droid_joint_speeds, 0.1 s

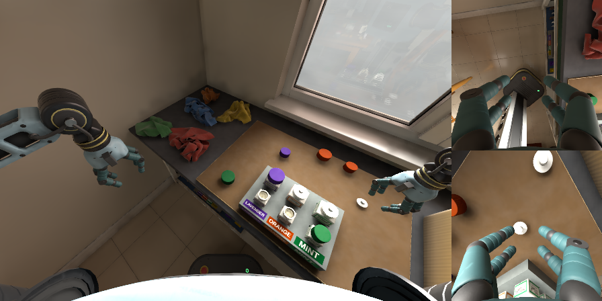R joints 78 107 -92 107 -89 75 -10, 317 -528 94, 0 2 -100, -98 -18 -1, 36, tips 19 -27 131, 19 26 131, -19 26 131, -19 -26 132. L joints 81 81 -73 129 -86 96 1, 364 295 193, 0 0 -100, 68 -73 1, 51, tips 19 34 131, 19 -34 131, -19 -34 131, -19 34 131. Torso joints 642. Base. Head 0 51. Camera 128 -1 586, 63 0 -78, 0 -100 0

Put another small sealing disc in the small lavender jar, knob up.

[-0.13, -0.28, -0.15, -0.96, 0.31, -0.24, -0.42, 0.68, 0.000, 0.000, 0.000, 0.000, 0.000, 0.000, 0.000, 0.000, 0.000, 0.000, 0.000, 0.000, 0.00, 0.00, 0.00, 0.00, 0.00, 0.00, 0.00, 0.54, 0.000, 0.000, 0.000, 0.000, 0.000, 0.000, 0.000, 0.000, 0.000, 0.000, 0.000, 0.000, 0.000, 0.000, 0.000, 0.00, 0.00, 0.00]
